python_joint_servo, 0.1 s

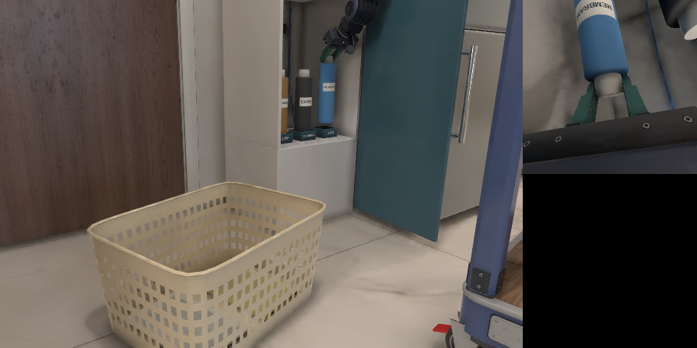R joints 10 70 3 90 15 -31 -10, 1027 -226 589, 73 -22 -65, 29 96 0, 35. Camera 60 1016 567, 70 -66 -26, -68 -73 1
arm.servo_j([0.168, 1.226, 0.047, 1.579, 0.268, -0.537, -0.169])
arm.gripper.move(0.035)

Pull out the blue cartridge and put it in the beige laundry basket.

arm.servo_j([0.163, 1.214, 0.051, 1.618, 0.270, -0.565, -0.164])
arm.gripper.move(0.020)
